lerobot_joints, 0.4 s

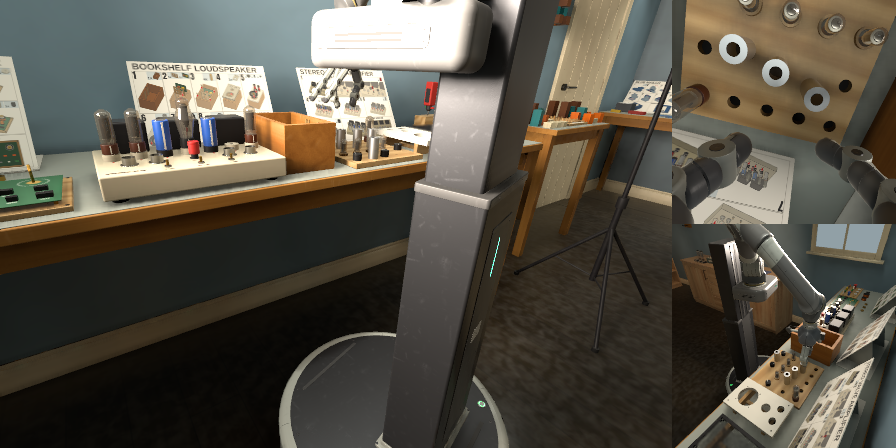R joints 72 48 42 101 -56 55 -111, 486 -362 988, 1 0 -100, 6 100 0, 54, tips 0 -40 175, 30 125 157, 0 38 178, -30 124 157. Torso joints 886. Base. Camera -289 625 1086, 57 -71 -41, -77 -64 4
{"j1.pos": 71.7, "j2.pos": 48.0, "j3.pos": 41.7, "j4.pos": 101.3, "j5.pos": -56.4, "j6.pos": 54.6, "j7.pos": -110.5, "grip.pos": 36, "thumb_x.pos": 0.0, "thumb_y.pos": -40.0, "thumb_z.pos": 175.5, "index_x.pos": 30.3, "index_y.pos": 124.8, "index_z.pos": 156.9, "middle_x.pos": 0.0, "middle_y.pos": 37.7, "middle_z.pos": 178.3, "ring_x.pos": -30.3, "ring_y.pos": 124.3, "ring_z.pos": 157.4, "t1.pos": 885.9, "forward.pos": 0.0, "left.pos": 0.0, "turn_left.pos": 0.0}

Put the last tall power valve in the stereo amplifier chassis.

{"j1.pos": 73.4, "j2.pos": 54.7, "j3.pos": 37.8, "j4.pos": 88.1, "j5.pos": -55.6, "j6.pos": 58.9, "j7.pos": -118.4, "grip.pos": 36, "thumb_x.pos": 0.0, "thumb_y.pos": -40.2, "thumb_z.pos": 175.4, "index_x.pos": 30.3, "index_y.pos": 124.7, "index_z.pos": 157.0, "middle_x.pos": 0.0, "middle_y.pos": 37.9, "middle_z.pos": 177.8, "ring_x.pos": -30.3, "ring_y.pos": 124.6, "ring_z.pos": 157.1, "t1.pos": 885.9, "forward.pos": 0.2, "left.pos": 0.0, "turn_left.pos": 0.0}
